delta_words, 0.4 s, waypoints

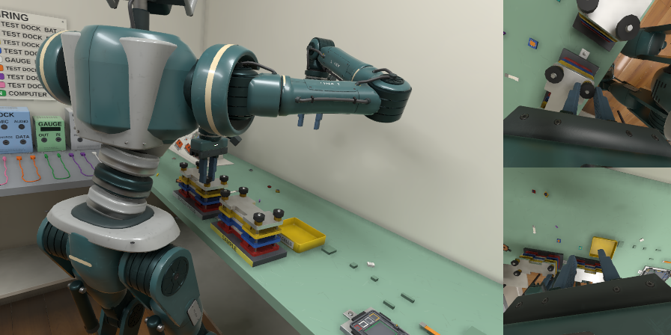R 186 137 957, 0 100 0, 87 1 -49, 40. L -99 325 915, 0 100 0, -61 0 -79, 25. Base. Camera 1269, 3 29 96, 99 -11 0

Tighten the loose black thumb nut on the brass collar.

R right 0 ccw 1 L right 1 tipaway 0 open 11 B500500500
